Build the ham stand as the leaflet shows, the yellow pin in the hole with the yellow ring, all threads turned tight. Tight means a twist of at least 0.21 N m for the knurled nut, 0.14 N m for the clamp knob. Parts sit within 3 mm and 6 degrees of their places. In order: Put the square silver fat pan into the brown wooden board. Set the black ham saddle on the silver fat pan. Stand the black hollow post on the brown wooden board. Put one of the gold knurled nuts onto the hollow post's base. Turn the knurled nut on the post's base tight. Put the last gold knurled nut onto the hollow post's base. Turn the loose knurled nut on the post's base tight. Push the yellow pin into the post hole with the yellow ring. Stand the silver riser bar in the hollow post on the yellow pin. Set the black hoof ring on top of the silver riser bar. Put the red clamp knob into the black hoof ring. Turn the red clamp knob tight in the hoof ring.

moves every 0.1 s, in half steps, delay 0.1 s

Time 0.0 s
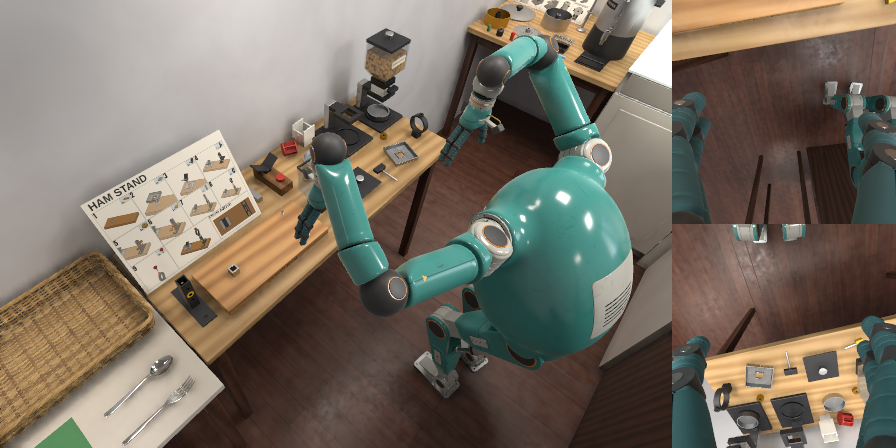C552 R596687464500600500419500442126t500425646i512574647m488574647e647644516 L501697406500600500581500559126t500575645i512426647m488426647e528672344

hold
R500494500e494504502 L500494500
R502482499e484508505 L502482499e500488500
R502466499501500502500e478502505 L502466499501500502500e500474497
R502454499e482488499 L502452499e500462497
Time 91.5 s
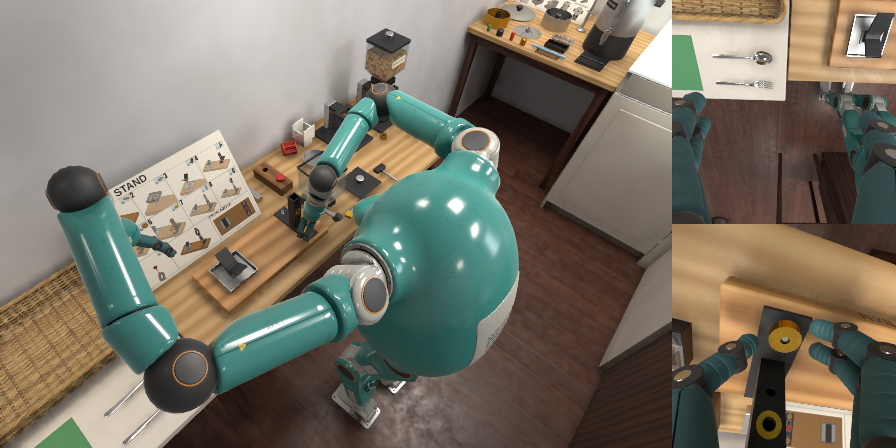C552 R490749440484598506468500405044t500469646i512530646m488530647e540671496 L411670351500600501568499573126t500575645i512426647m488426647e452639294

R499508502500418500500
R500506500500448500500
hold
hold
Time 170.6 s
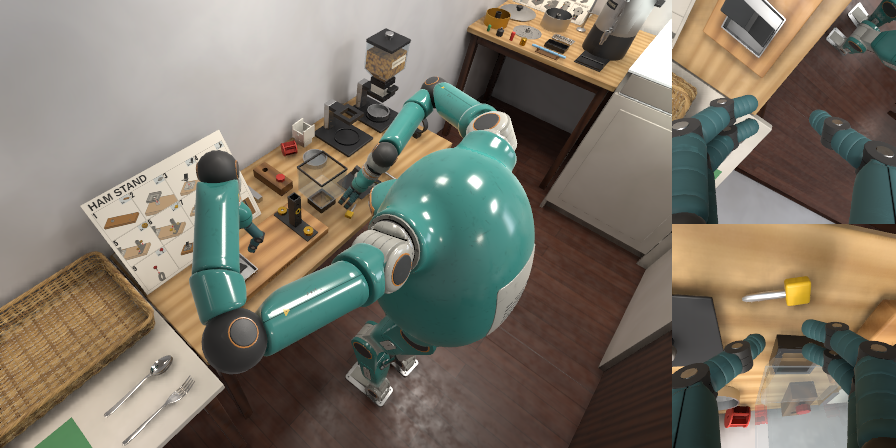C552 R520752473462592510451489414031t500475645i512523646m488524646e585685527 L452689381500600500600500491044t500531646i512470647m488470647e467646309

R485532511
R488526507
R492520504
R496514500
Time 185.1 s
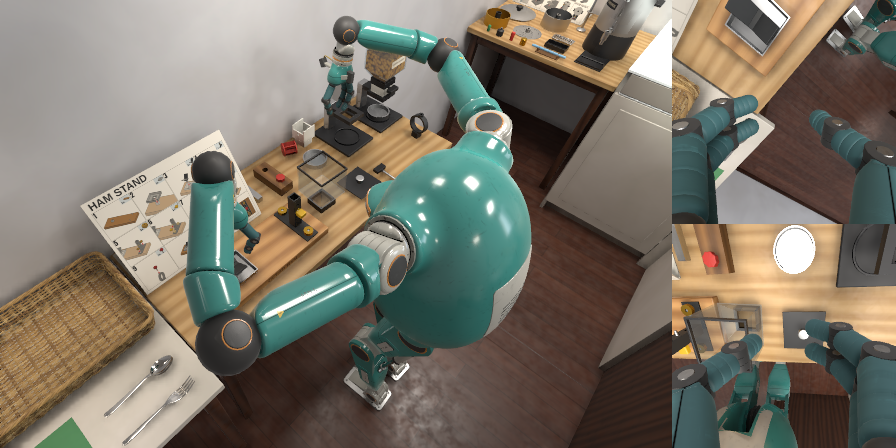C552 R507695517493599492567511574037t500472645i512526647m488526647e583655527 L448689379500600500600500491044t500531646i512470647m488470647e463646307

B509525499
B510528499
B511530500
B513532500
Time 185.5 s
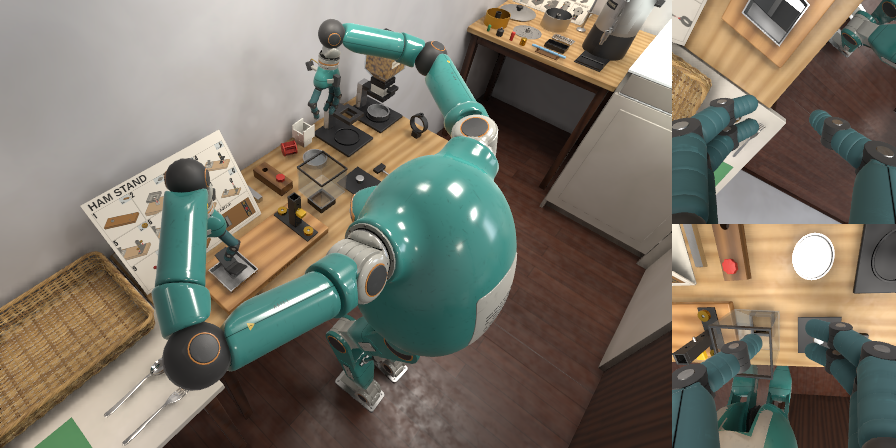C552 R497695512493599492567511573037t500472645i512526647m488526647e575655523 L438689375500600500600500491044t500531646i512470647m488470647e454646303

B513535499
B514536499
B514537499
R500500500 B514537499
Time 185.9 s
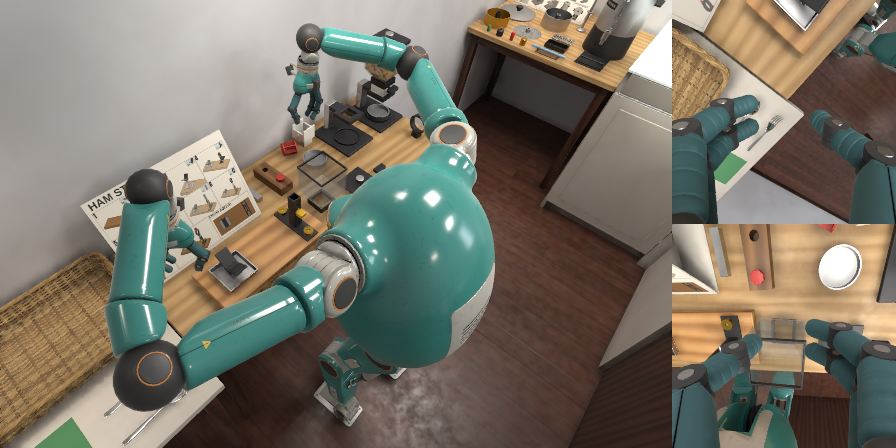C552 R482695505493599492567511573037t500472645i512526647m488526647e561655516 L423689368500600500600500491044t500531646i512470647m488470647e440646297

B514537499
B514536500
B513534500
B512532499
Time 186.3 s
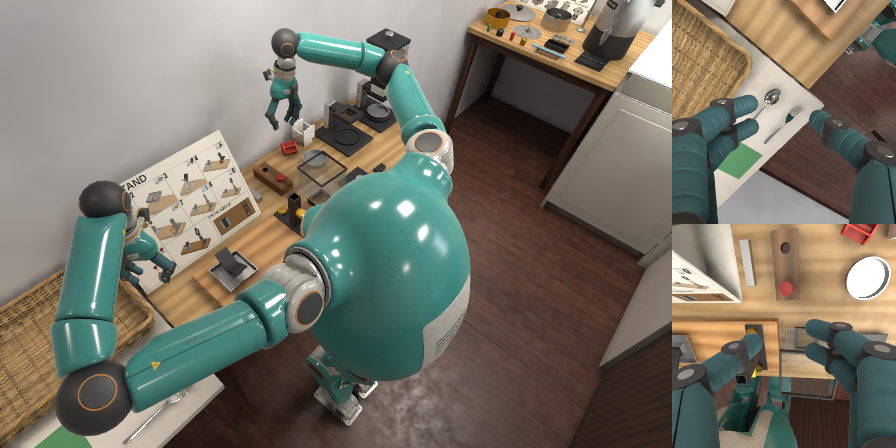C552 R465695496493599492567510573037t500472645i512526647m488526647e542655507 L405689360500600500600500490044t500531646i512470647m488470647e420646287

B511529499
B510526499
B508523500
B507519500
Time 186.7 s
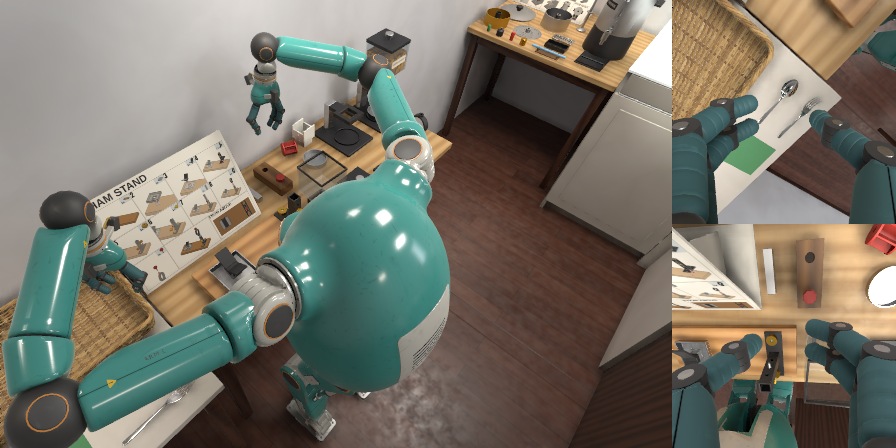C552 R455695492493599492567510573037t500472645i512526647m488526647e533655503 L395689355500600500600500490044t500531646i512470647m488470647e411646283

B505514500
B504509500
B502505500
hold
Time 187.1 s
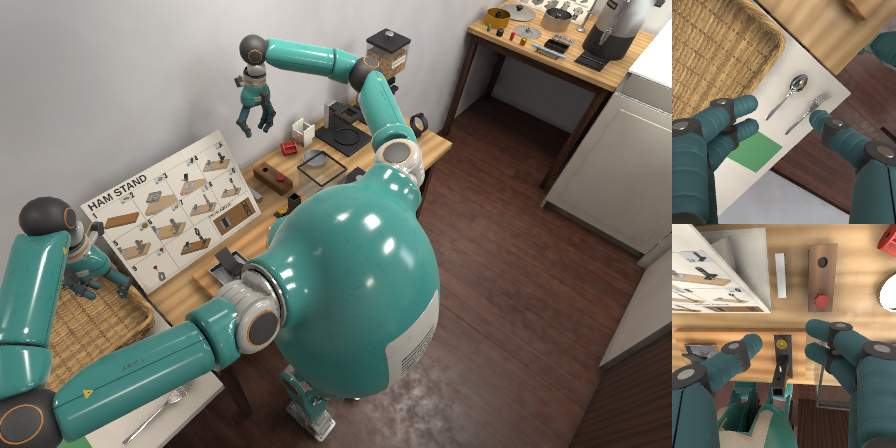C552 R450695489493599492567510573037t500472645i512526647m488526647e527655500 L390689352500600501600500490044t500531646i512470647m488470647e405646280

hold
hold
hold
hold
E499500
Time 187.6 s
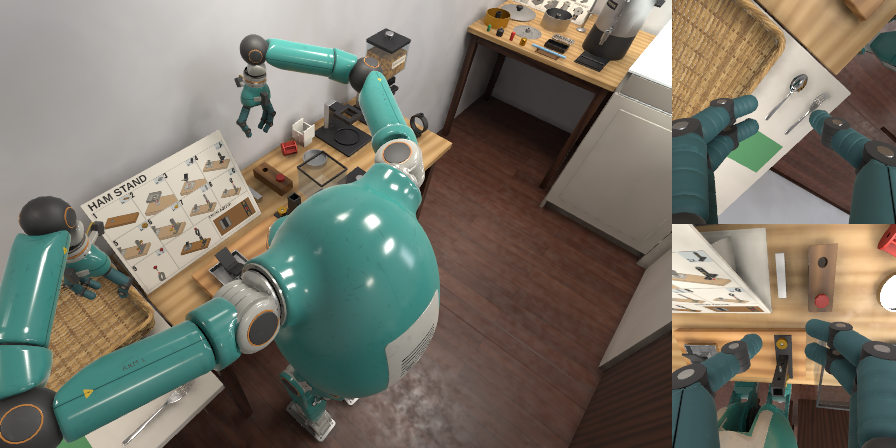C552 R450695489493599492567511573037t500472645i512526647m488526647e527655499 L390689352500600500600500490044t500531646i512470647m488470647e405646280

E486500
E462500
E430500
E399500
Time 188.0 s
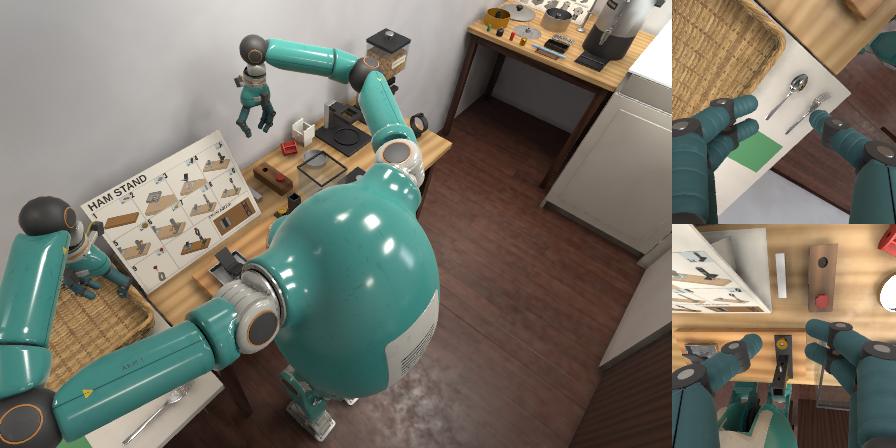C552 R450695489493599492567511573037t500472645i512526647m488526647e527655499 L390689352500600500600500490044t500531646i512470647m488470647e404646280

E373500
E354500
E345500
E345500
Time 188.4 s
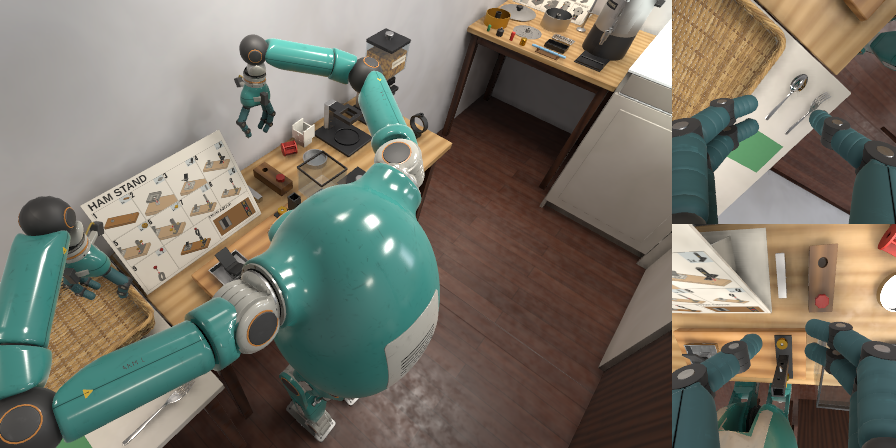C552 R450695489493599492567511573037t500472645i512526647m488526647e526655499 L390689352500600500600500490044t500531646i512470647m488470647e404646280

E355500
E374500
E401500
E434500
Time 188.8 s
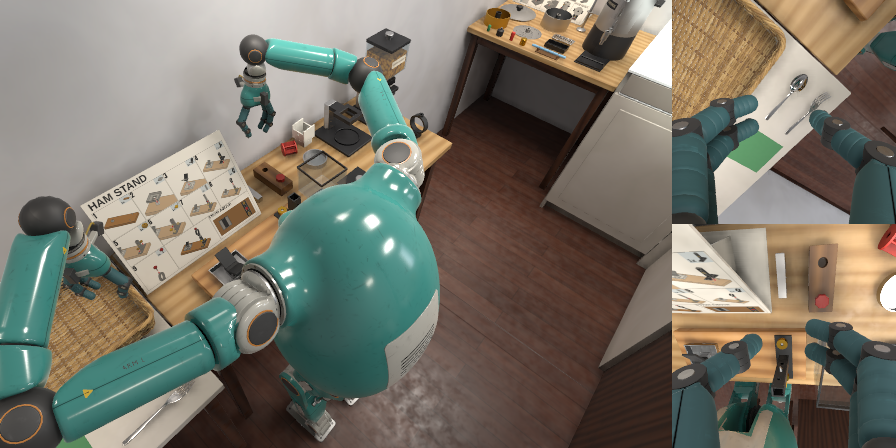C552 R450695489493599492567511573037t500472645i512526647m488526647e526655499 L390689352500600500600500490044t500531646i512470647m488470647e404646280

hold
hold
hold
hold
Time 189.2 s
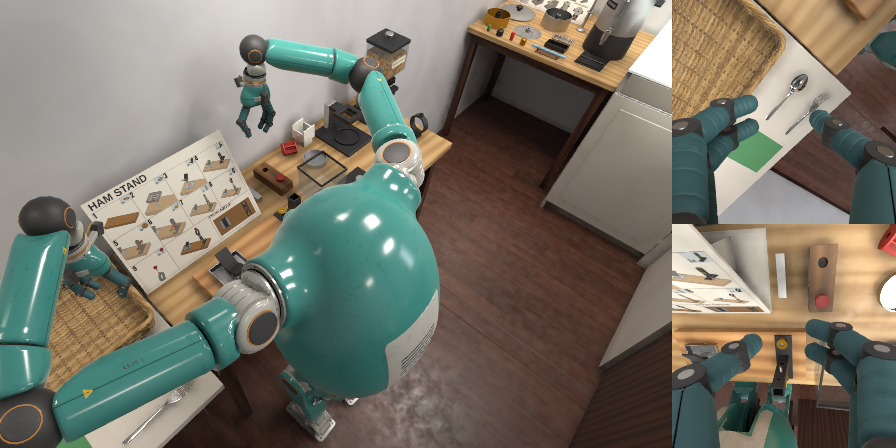C552 R450695489493599492567511573037t500472645i512526647m488526647e526655499 L390689352500600500600500490044t500531646i512470647m488470647e404646280

hold
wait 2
R489534513
R475568528
R468594539
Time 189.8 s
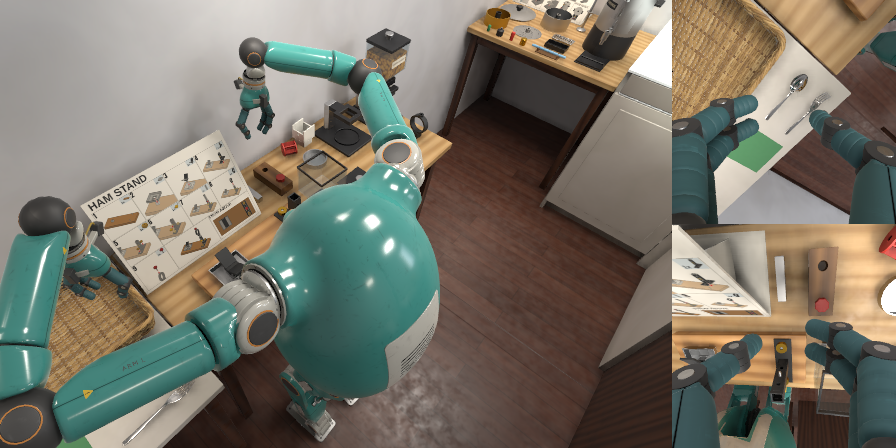C552 R449700491493599492567511573037t500472645i512526647m488526647e526656499 L390689352500600501600500490044t500531646i512470647m488470647e404646280

R468602543
R477608538
R487602529
R493580515
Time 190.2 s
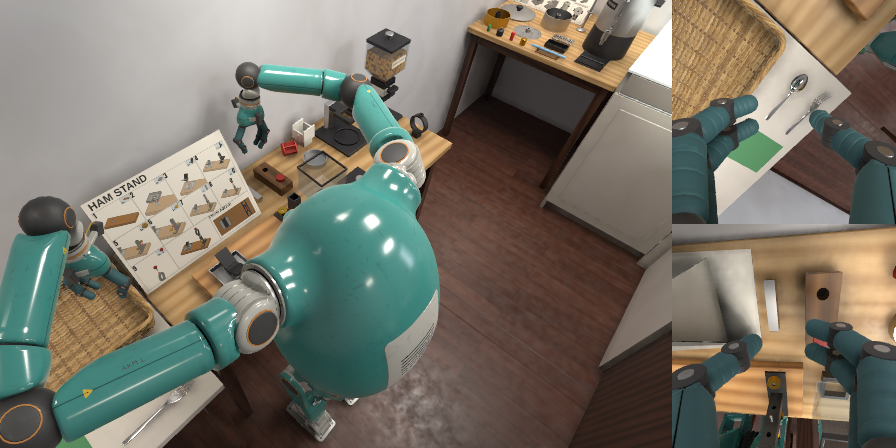C552 R443722499493599492567511573037t500472645i512526647m488526647e521667499 L390689352500600500600500490044t500531646i512470647m488470647e404646280

R493558505
R494532499e496508498
hold
hold
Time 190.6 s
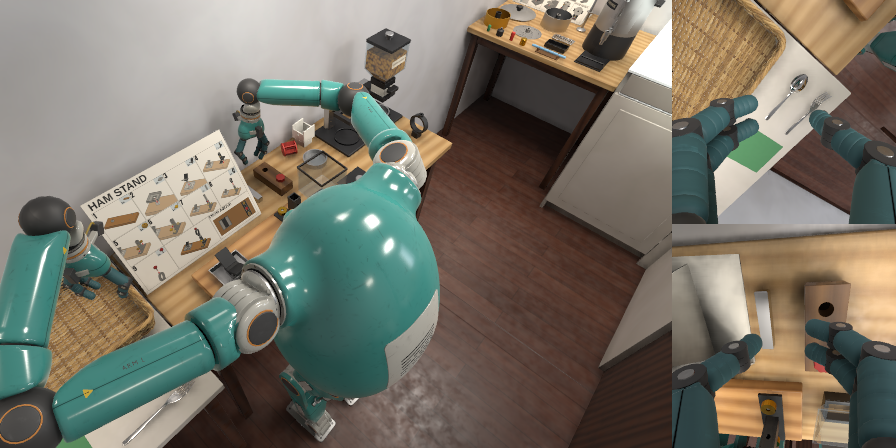C552 R441733500493599492567511573037t500472645i512526647m488526647e520673498 L390689352500600500600500490044t500531646i512470647m488470647e404646280

hold
R497504494500502500500t500503500i500498500m500498500
R491512487t500504499i500497499m500497499
R489534487t500502500i500498500m500498500
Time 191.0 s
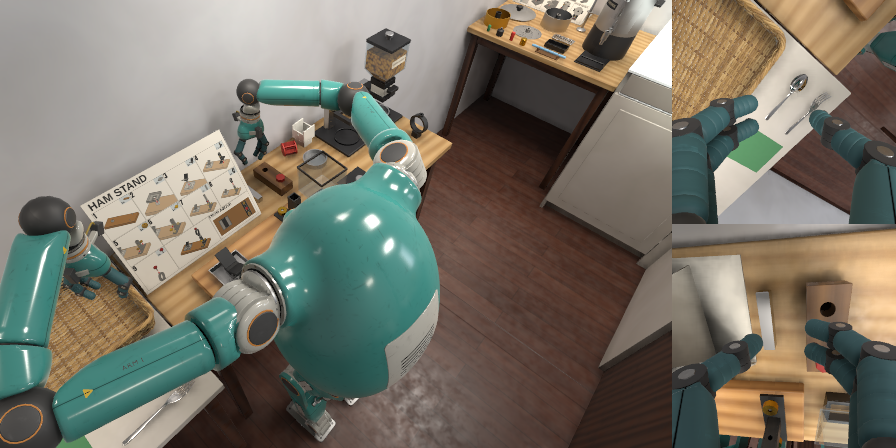C552 R441733500493599492568511573035t500474645i512525647m488525647e520673498 L390689352500600500600500490044t500531646i512470647m488470647e404646280

R491554489t500504499i500496499m500497499
R489564489t500500501i500500501m500500501
R487564487m500501500
R482558480i500501500
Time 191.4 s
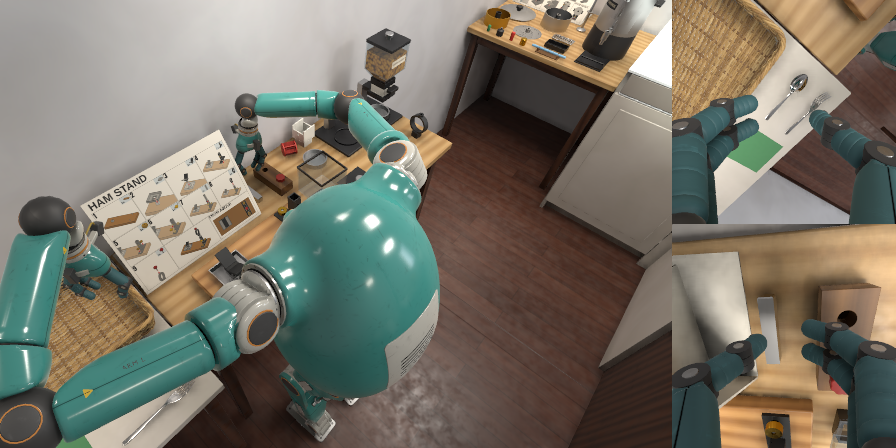C552 R439745497493599492568511573031t500476645i512523647m488523647e517679496 L390689352500600500600500490044t500531646i512470647m488470647e404646280

R480550478t500499500
R482542480
R487536487
R495532493
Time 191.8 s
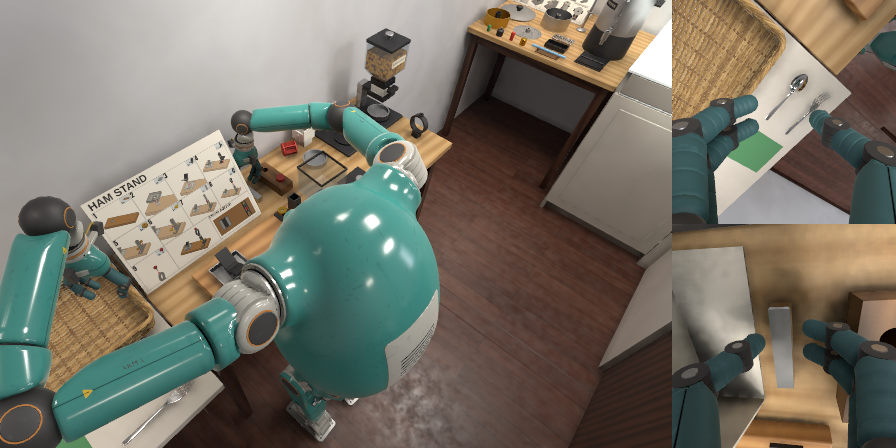C552 R435755493493599492568511573032t500475646i512524646m488524646e513685493 L390689352500600500600500490044t500531646i512470647m488470647e404646280

R498526498
R500516498
hold
hold
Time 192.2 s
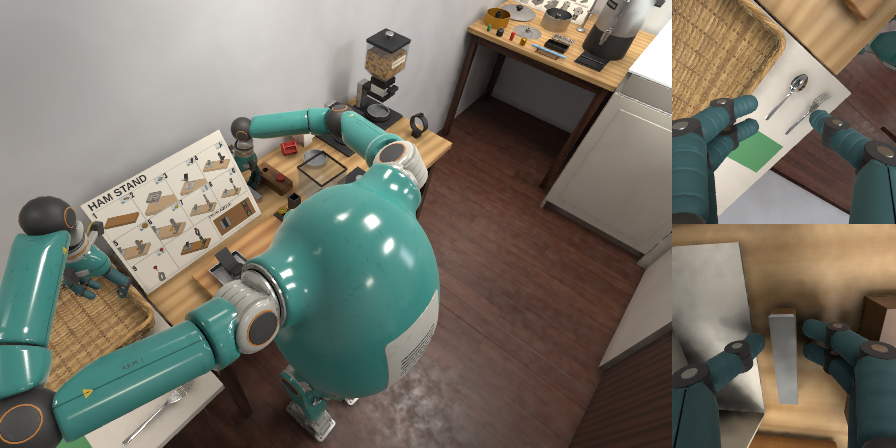C552 R434760492493599492568510573033t500475646i512524646m488524646e512688492 L390689352500600500600500490044t500531646i512470647m488470647e404646280

hold
Rt500505500i500496500m500496500
hold
Rt500505500i500496500m500496500
Rt500505500i500496500m500496500
Rt500505500i500496500m500496500
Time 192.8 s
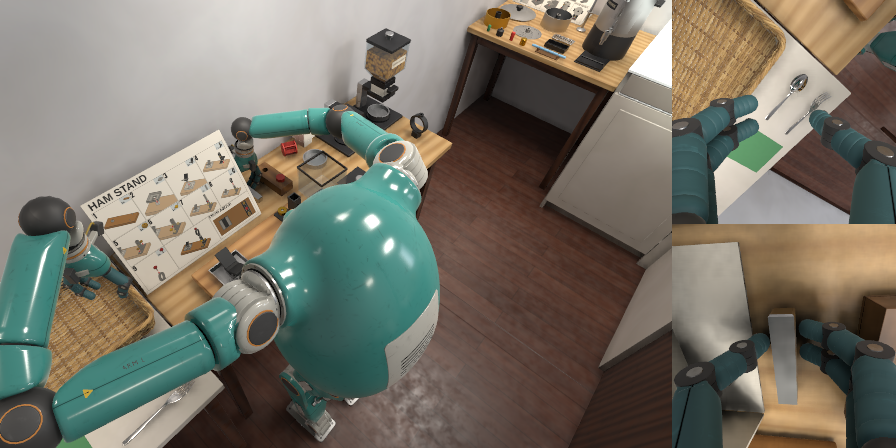C552 R434760492493599492568510573024t500479646i512520646m488521646e512688492 L390689352500600500600500490044t500531646i512470647m488470647e404646280

Rt500505500i500496500m500496500
Rt500501500i500495500m500496500
Rt500505498i500497499m500497499
Rt500516493i500489496m500490496
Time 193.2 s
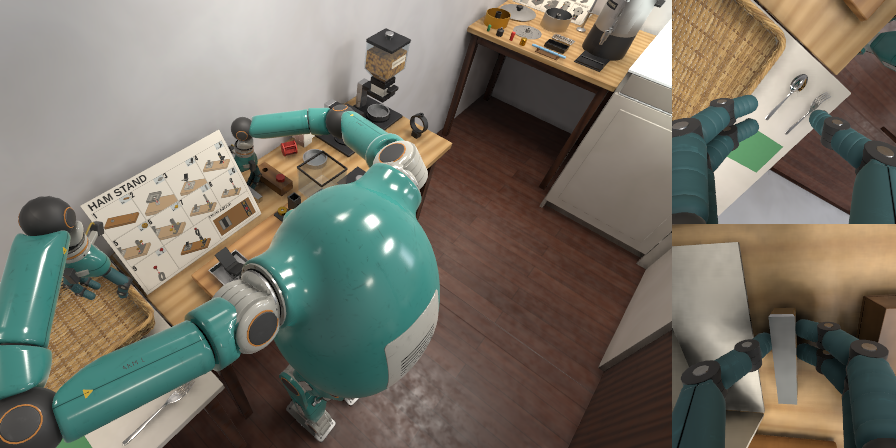C552 R434760492493599492568511573018t500482646i512517647m488517647e512688492 L390689352500600500600500490044t500531646i512470647m488470647e404646280

Rt500526487i500483492m500483493
Rt500527486i500480491m500481492
Ri500479491m500480491
hold
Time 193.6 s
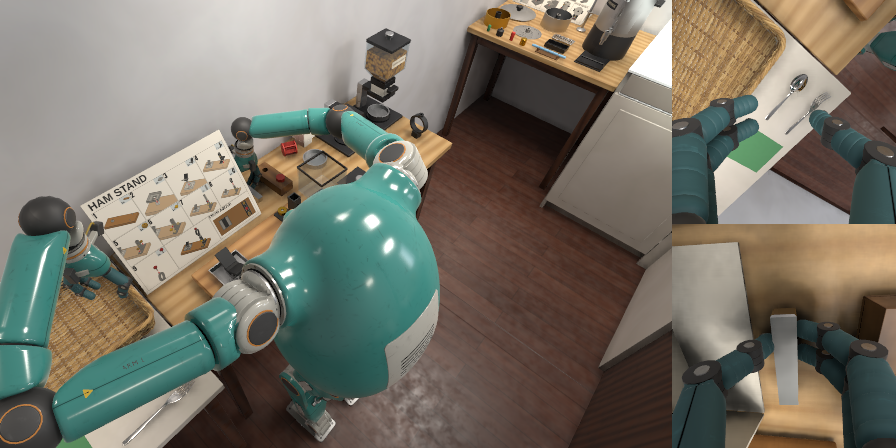C552 R434760492493599493568510573014t500485645i512516646m488517646e512688492 L390689352500600500600500490044t500531646i512470647m488470647e404646280

hold
R500486502
R502472504
R505466509e505474510
R511466513
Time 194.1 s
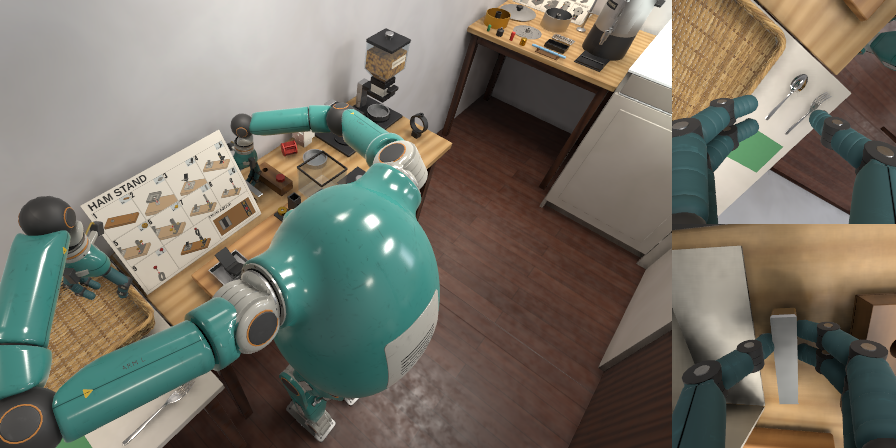C552 R435755493493599492568510573014t500485645i512516646m488517646e513685493 L390689352500600500600500490044t500531646i512470647m488470647e404646280

R516460520
R518454520
R518442520
R517432518
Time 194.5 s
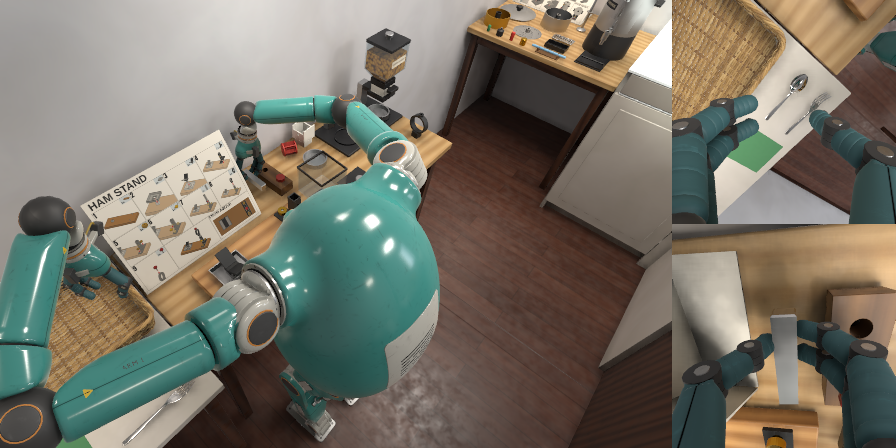C552 R438747497493599493568510573014t500485645i512516646m488517646e516681495 L390689352500600500600500490044t500531646i512470647m488470647e404646280

R513424513
R509418509500496498500
R510416501509476495500
R511420493517450489500
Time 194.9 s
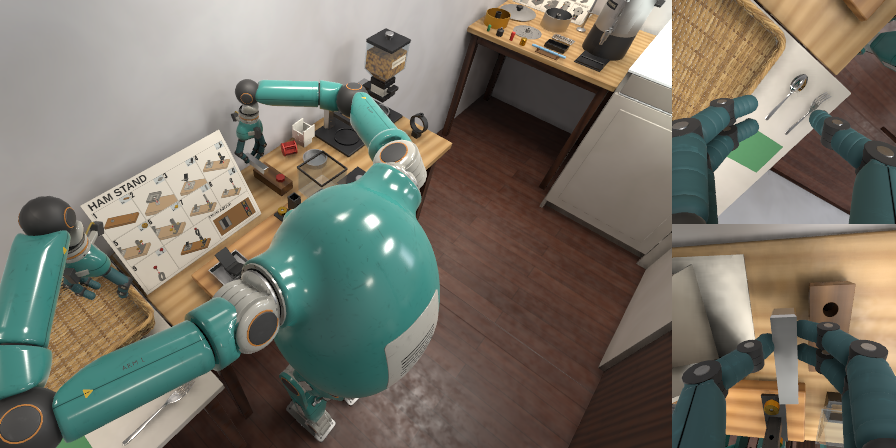C552 R441730499493600493566509575014t500485645i512516646m488517646e519673498 L390689352500600500600500490044t500531646i512470647m488470647e404646280

R515422485522426484500e480444496
R518428480522410478500e478442494
R518444474521404472500e473454490
R515466469519404468500e467462485
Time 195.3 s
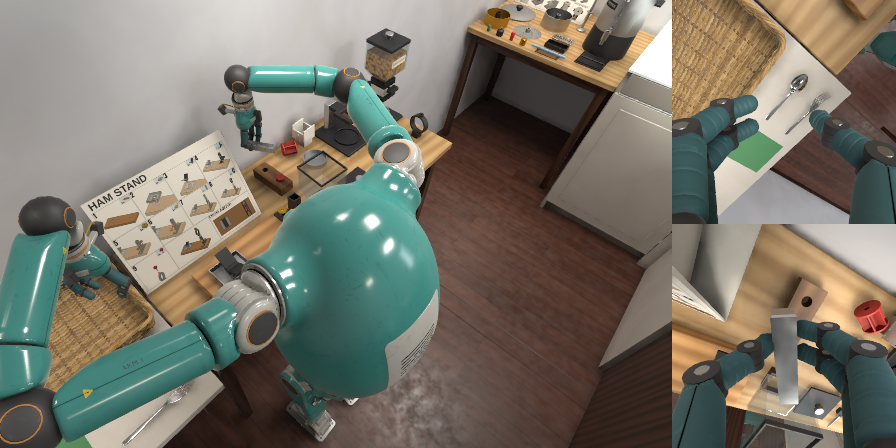C552 R445714496506599509513490599014t500485645i512516646m488517646e516662497 L390689352500600500600500490044t500531646i512470647m488470647e404646280

R513480467515404463500e466448481
R515490465512406457500e462436475
R519494462506408450500e459432468
R520494460503410448500e457432462
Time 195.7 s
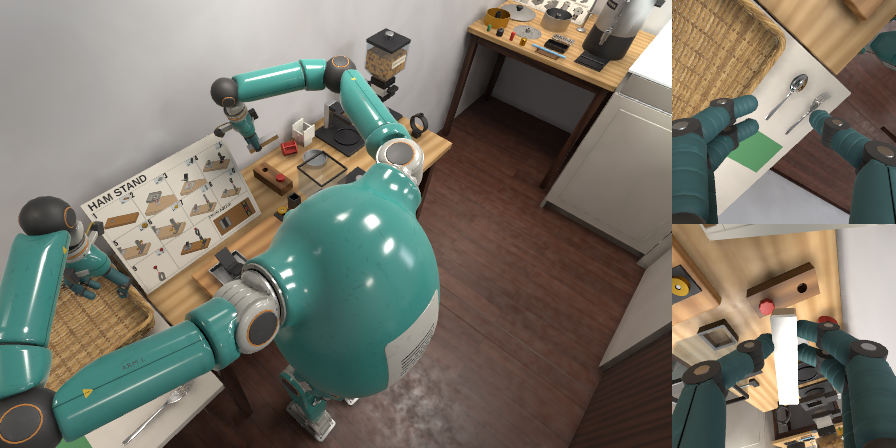C552 R448710490521593530442488580014t500485645i512516646m488517646e509651493 L390689352500600500600500490044t500531646i512470647m488470647e404646280

R524496456499412444500e454436456
R526492454497416440500e450438447
R526490452494420435500e449440439
R528488452490424431500e448444433
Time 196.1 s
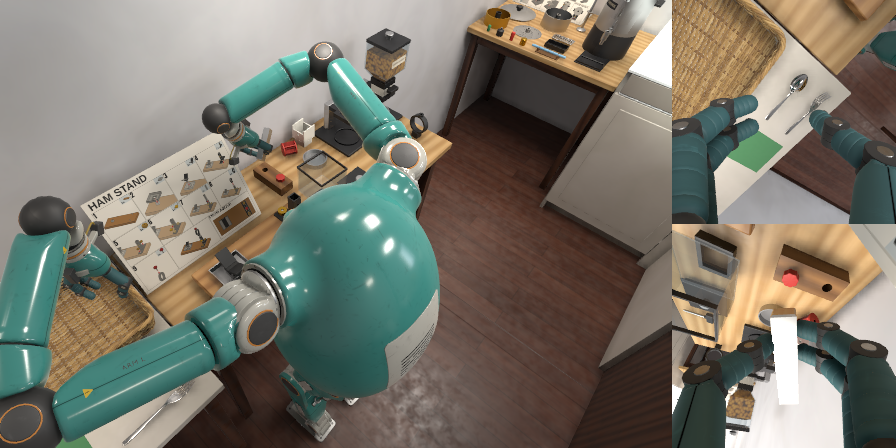C552 R454708481535581547407524528014t500485645i512516646m488517646e499637484 L390689352500600500600500490044t500531646i512470647m488470647e404646280

R530486453486428427500e447444421
R530484453485432422500e449456419
R528478454481436420500e455462418
R528484456477442418500e457476420
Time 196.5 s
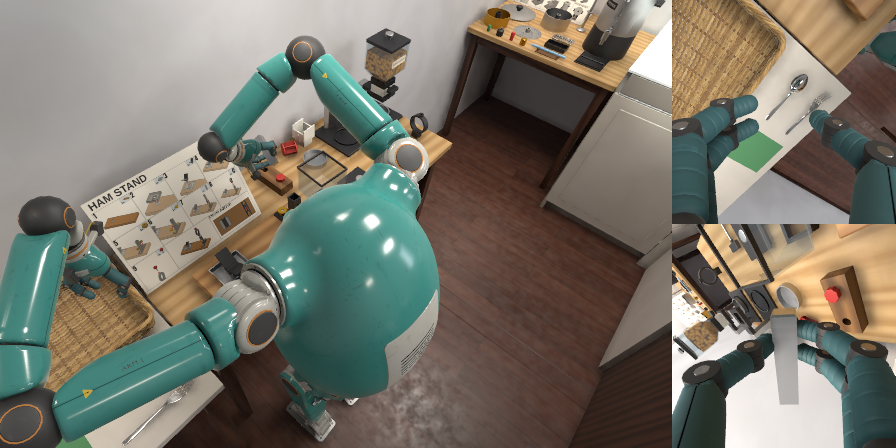C552 R461704471547563562433571478014t500485645i512516646m488517646e488625467 L390689352500600500600500490044t500531646i512470647m488470647e404646280

R528482456477446416500e459484420
R528480456476450411500e461488416
R528482458472458409500e465494417
R528478460472464407500t500524488i500478490m500479491e470496411
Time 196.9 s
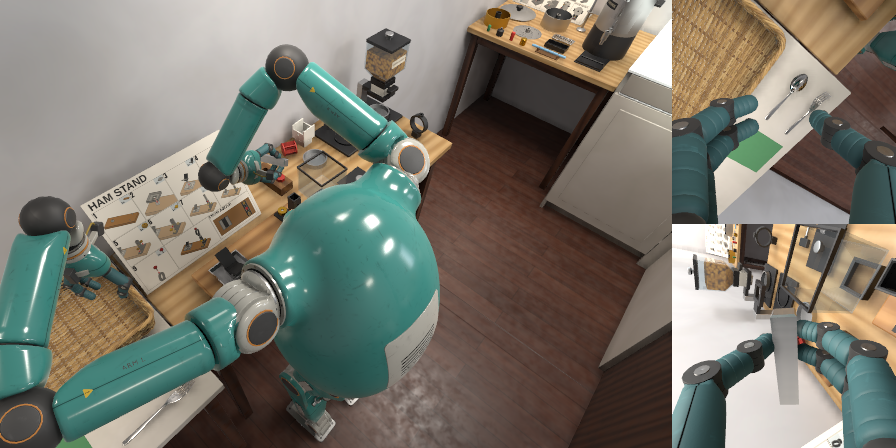C552 R467700462555542573503586449014t500486645i512516646m488517646e479621449 L390689352500600500600500490044t500531646i512470647m488470647e404646280

R528482460470470405500e471506415
R528488460469474403500e473516421
R528496460467480403500e475524425
R527508462468488407500e472540429
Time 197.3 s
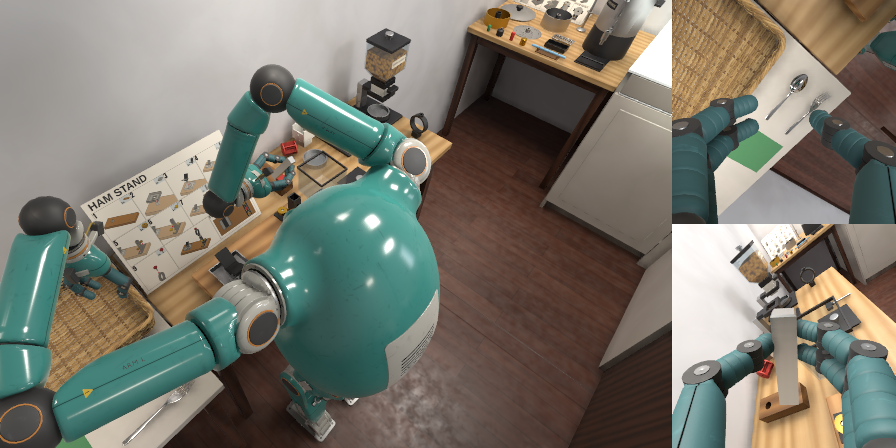C552 R474696452560514579570539440014t500485645i512516646m488516646e471623427 L390689352500600500600500490044t500531646i512470647m488470647e405646280

R518526476476494428500e474550455
R507536489484498450500
R502528496492500475500
R500512500497500494500
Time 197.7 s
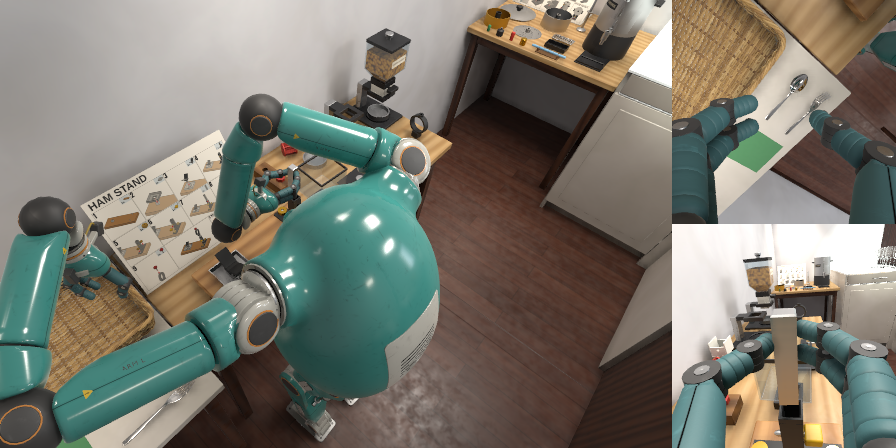C552 R477701448561500579579501439014t500485645i512516646m488516646e467632422 L390689352500600500600500490044t500531646i512470647m488470647e405646280

hold
hold
R500512504500504500500
R499522508500508498500
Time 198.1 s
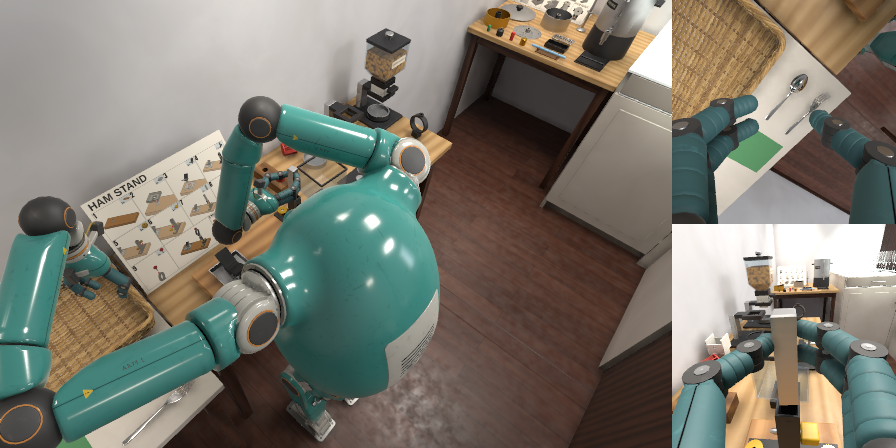C552 R477702448561500579579500439014t500485645i512516646m488516646e466634422 L390689352500600500600500490044t500531646i512470647m488470647e405646280

R499518506
R500506502500502500500
hold
hold
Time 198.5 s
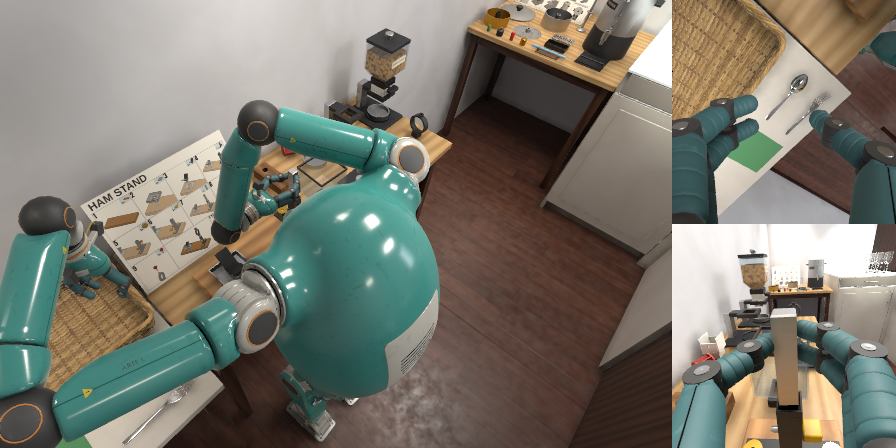C552 R476705449564500577577500436014t500485645i512516646m488516646e465637424 L390689352500600500600500490044t500531646i512470647m488470647e404646280

R500510500500502500500
R500518500
R500514500
hold
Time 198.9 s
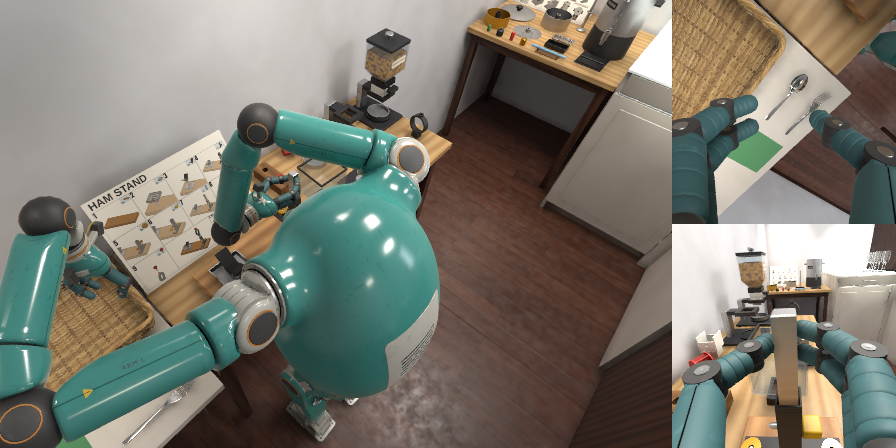C552 R477707449565500576576500435014t500485645i512516646m488516646e465640424 L390689352500600500600500490044t500531646i512470647m488470647e404646280

hold
R500518500e495516493
R500538500e491534493
R500546500e490542497
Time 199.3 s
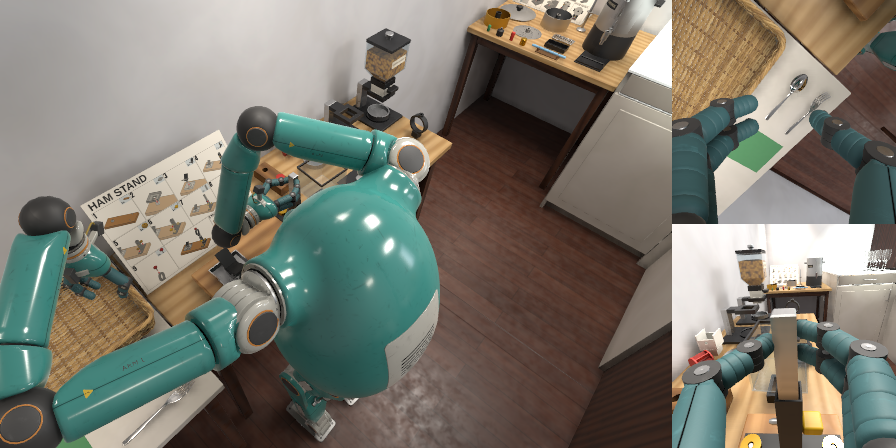C552 R477710449564500577577500436014t500485645i512516646m488516646e464641424 L390689352500600500600500490044t500531646i512470647m488470647e404646280

R500540502e494538497
R502532500e496530498
R502520500
R502512500
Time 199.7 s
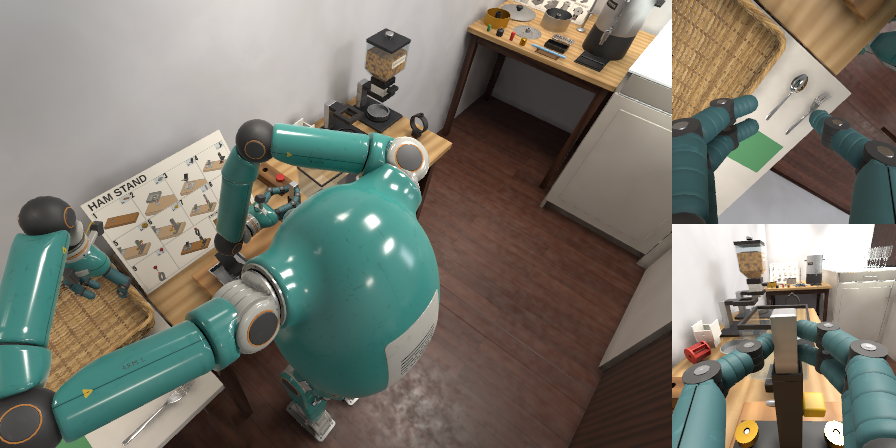C552 R477718449564499577577500436014t500485645i512516646m488516646e463649423 L390689352500600501600500490044t500531646i512470647m488470647e405645280

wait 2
R500502502
Rt500512495i500488495m500489496
R500502502500500502500t500499500i500499500m500499500
Rt500499500i500501500m500501500
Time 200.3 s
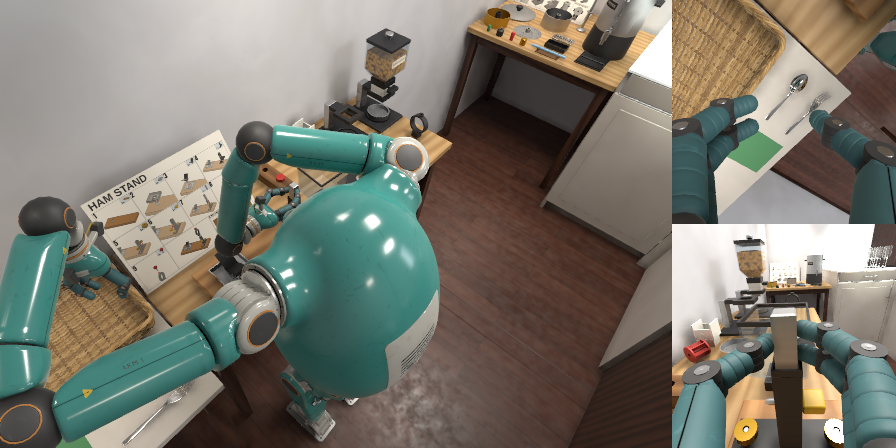C552 R476718449564499577577500436015t500485645i512516646m488517646e463650423 L390689352500600500600500490044t500531646i512470647m488470647e405645280

R502502502500500500500t500498500i500503500m500502500
R502482502t500497500i500504500m500503500
R500444500t500491500i500508500m500508500
R513422513505502516500t500483500i500515500m500516500e520408506
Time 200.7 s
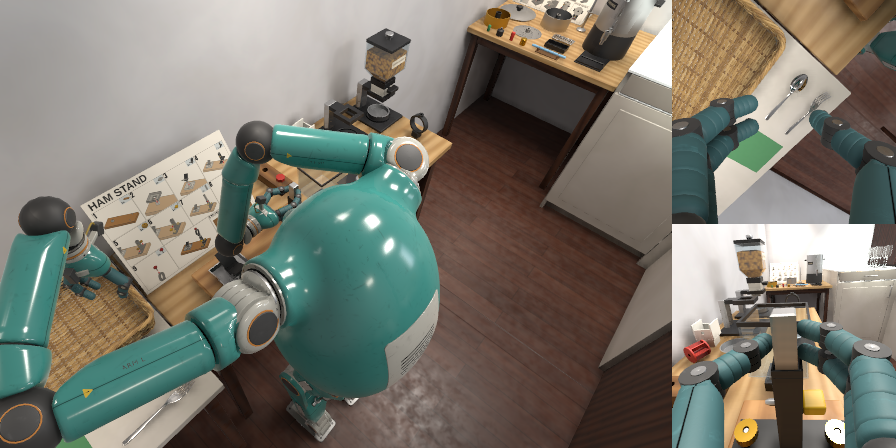C552 R477717450564499577577500436021t500482645i512519647m488519646e463649423 L390689352500600500600500490044t500531646i512470647m488470647e405646280

R537420537512504547500t500477500i500521500m500522500e537376509
R559442559520508572500t500474500i500525500m500526500e552370521
R575468577523512582500t500479500i500521500m500520500e562386546
R583492588523518584500e571414601
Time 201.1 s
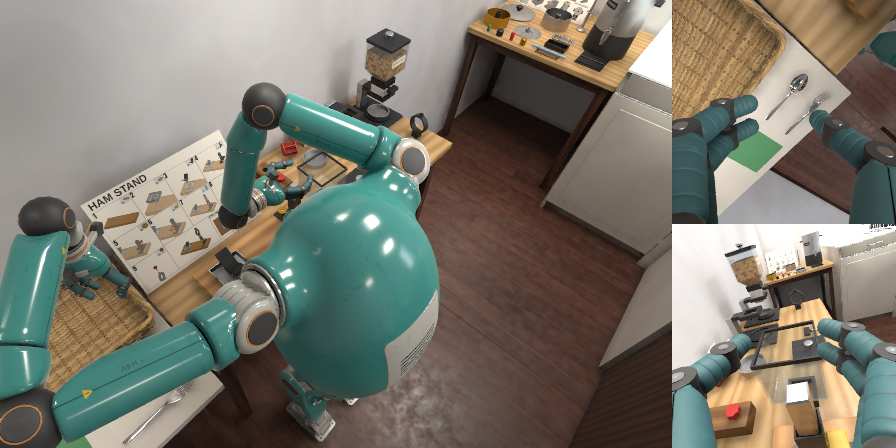C552 R486702459564517575567536435074t500454646i512544647m488545647e474619429 L390689352500600501600500490044t500531646i512470647m488470647e404646280

R584498590523524584500e592428641
R584500590521530582500e615444651
R585498588519534578500e632444618
R577500579516534572500e638454591
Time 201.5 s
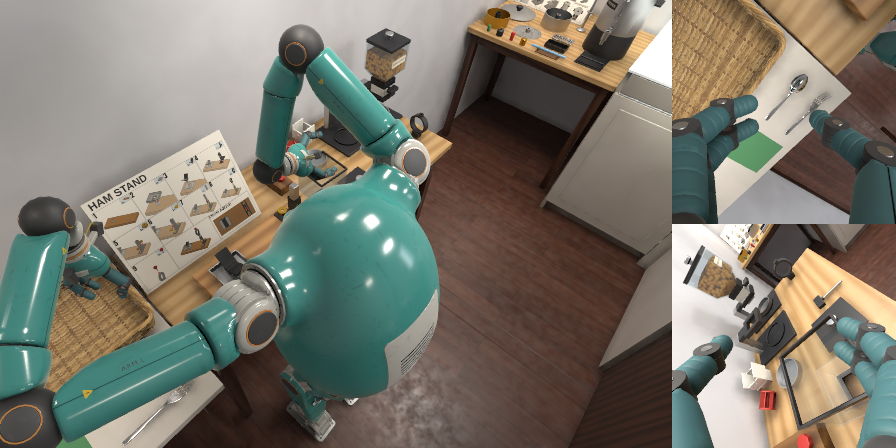C552 R502702476559541569526572435090t500446646i512553647m488553647e490608452 L390689353500600501600500490044t500531646i512470647m488470647e404646280

R565500564513532559500e650482598
R555500557510530549500e663516605
R553500557508530545500e680540596
R553498557508532543500e690556575
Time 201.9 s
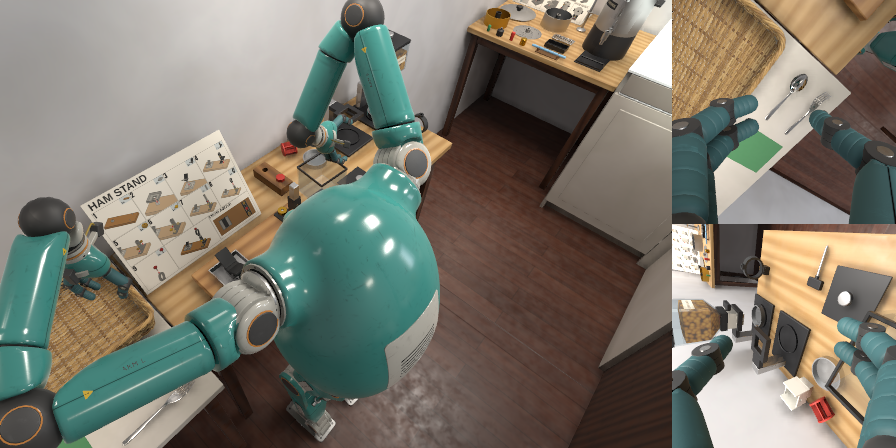C552 R517702491551561561475578443091t500446646i512553647m488553647e523604474 L390689352500600500600500490044t500531646i512470647m488470647e404646280

R555498557506534543500e689574547
R557498557506536543500e689586521
R559498559504540543500e679602498
R559502561502542542500e660620482
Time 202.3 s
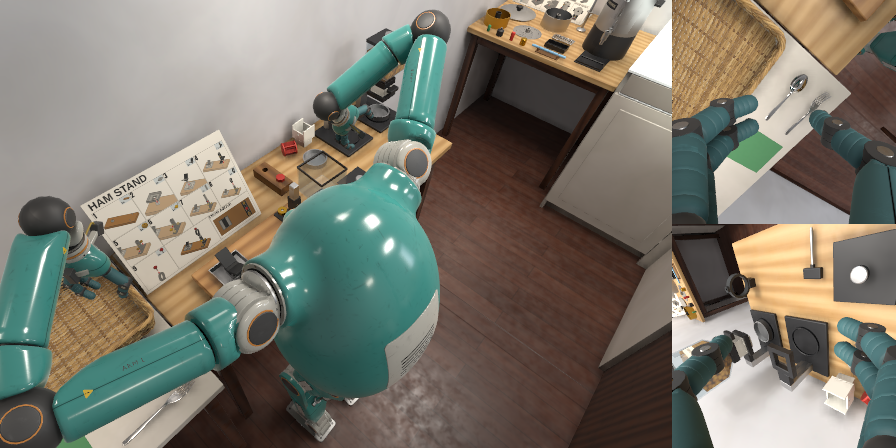C552 R530702504542575550434564460091t500446646i512553647m488553647e575625485 L390689352500600501600500490044t500531646i512470647m488470647e404646280

R561502564502546542500e637630468
R572502575500556546500e613616452
R585504584498566550500e587580444 Le500500500
R592502591496574550500e559532449
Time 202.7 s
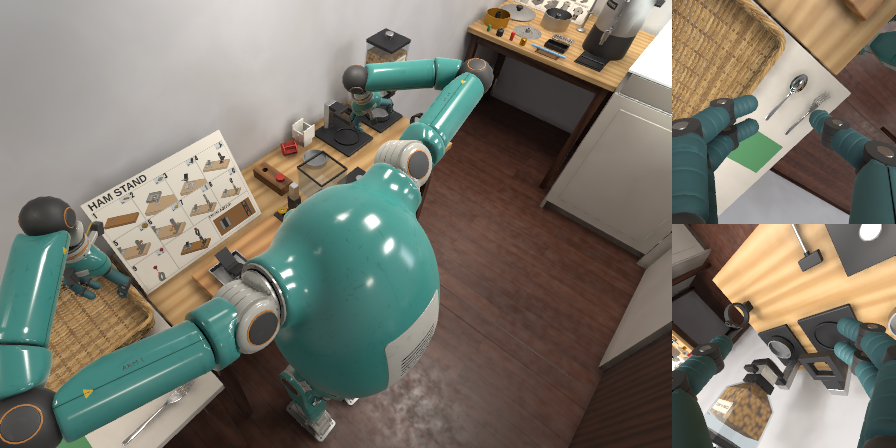C552 R542703517533587538410540486091t500446646i512553647m488553647e595646479 L390689352500600501600500490044t500531646i512470647m488470647e405645280

R594502595492578547500e533508465
R588496594490578545500e511500487
R584500590484576539500e489486509
R575502579483570529500e472470526
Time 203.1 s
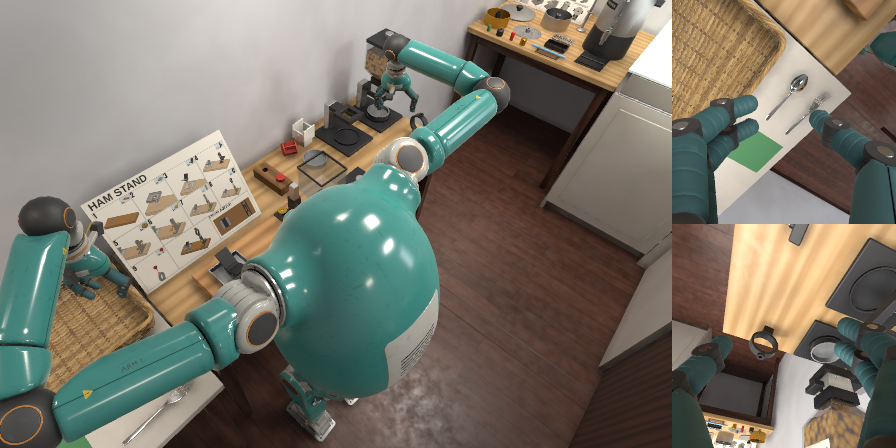C552 R564704538513598515411505545091t500446646i512553647m488553647e602649472 L390689352500600501600500490044t500531646i512470647m488470647e404647280

R566502570484562523500e457462536
R555502559486550517500e450468540
R531502535491530509500
R509498513
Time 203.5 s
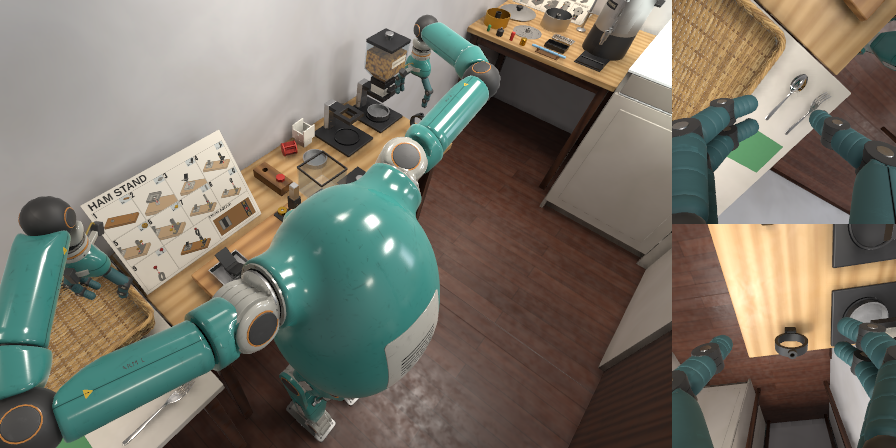C552 R577704552500600500437500578091t500446646i512553647m488553647e594642480 L390689352500600500600500490044t500531646i512470647m488470647e404647280

hold
hold
hold
hold
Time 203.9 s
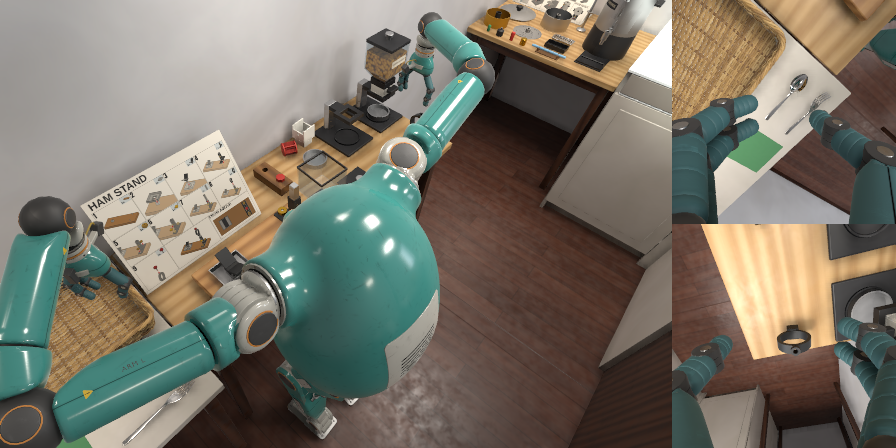C552 R577704552499600500439500579091t500446646i512553647m488553647e594642480 L390689352500600500600500490044t500531646i512470647m488470647e404646280

B500497500
B500492500
B500484500
B500477500
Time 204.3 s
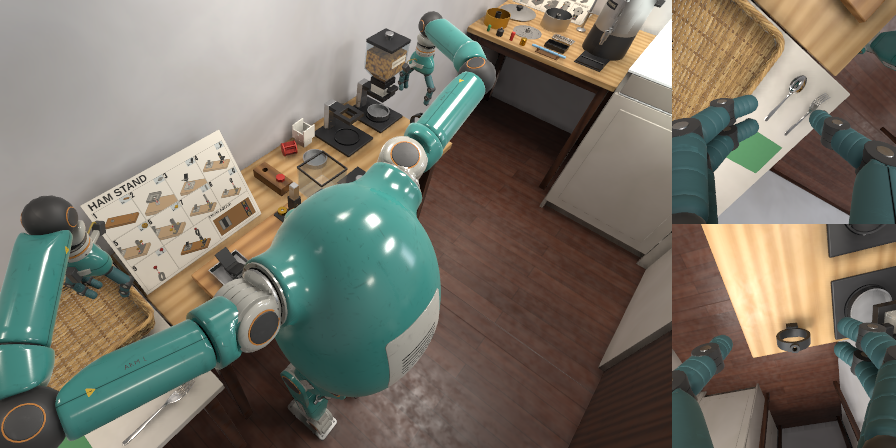C552 R578704554500600500439500579091t500446646i512553647m488553647e595642481 L391689354500600501600500490044t500531646i512470647m488470647e405646281

B499472501
B499469501
B500469501
B500471500
